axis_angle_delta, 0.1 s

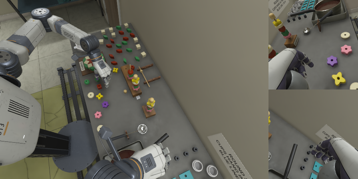R 575 -199 278, 0 0 -100, 98 20 0, 70, tips 15 5 124, 21 89 126, 4 90 126, -12 90 121, -28 92 108. L 412 216 110, -22 -15 -96, -61 79 1, 43, tips 15 -7 125, 15 -87 125, 6 -43 74, -10 -40 66, -21 -39 59. Camera 536 -194 773, 7 44 -89, 98 -18 -1

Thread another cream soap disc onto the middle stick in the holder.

right position: 0.0 0.0 0.0; gripper: 7.0; thumb: 0.0 0.0 0.1; index: 0.0 0.0 0.0; middle: 0.0 0.0 0.0; ring: 0.0 0.0 0.0; little: 0.0 0.0 0.0
left position: -4.6 -1.0 -3.2; rotation: -0.07 -0.05 -1.00 5.6; gripper: 4.4; thumb: 0.0 0.0 0.0; middle: 0.0 0.0 -0.1; ring: 0.0 0.0 0.0; little: 0.0 0.0 0.0
